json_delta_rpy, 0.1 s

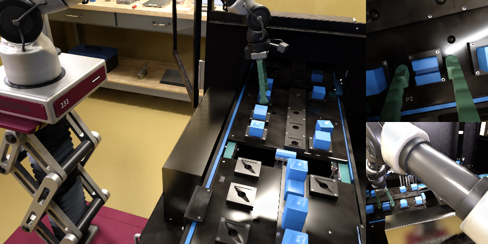R 688 304 204, 25 -1 -97, -1 -100 1, 62. Camera 714 -659 706, -26 79 -55, 95 31 0

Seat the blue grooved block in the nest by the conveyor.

{"arm": {"position": {"x": -1.2, "y": 0.0, "z": 3.4}}}
